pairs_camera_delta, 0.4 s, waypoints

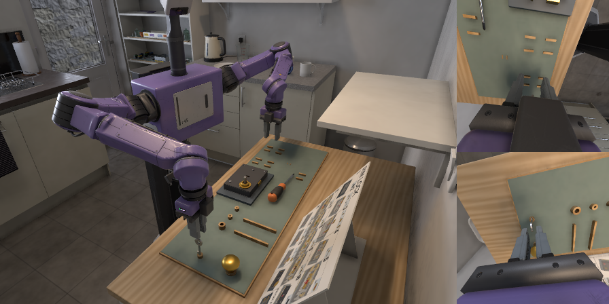R -81 207 783, 3 86 50, 51 -44 74, 16. L 182 -68 1230, 3 87 50, -83 -26 50, 37. Base. Camera 679, -3 -87 -50

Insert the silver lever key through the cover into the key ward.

R: position x=+1 y=+36 z=+18 rotation rx=-0.2 ry=+0.0 rz=+0.0 grip=+1 | L: position x=+0 y=+0 z=+0 | base forward=+0 left=+0 turn_left=+0.0
